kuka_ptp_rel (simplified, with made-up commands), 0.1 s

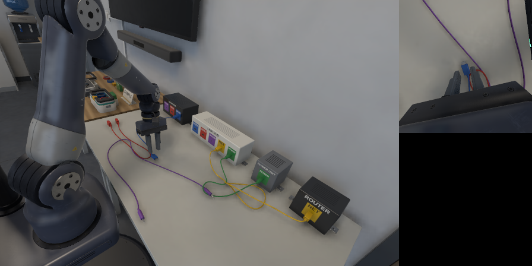R joints -25 30 102 -13 58 122, 392 111 51, -7 -24 -97, -100 0 7, 26. Torso joints 389. Base. Camera 95 -448 550, 58 60 -55, 76 -65 10

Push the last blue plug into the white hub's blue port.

PTP_REL {A1 -0.27, A2 0.42, A3 0.81, A4 -0.77, A5 -1.64, A6 0.95}
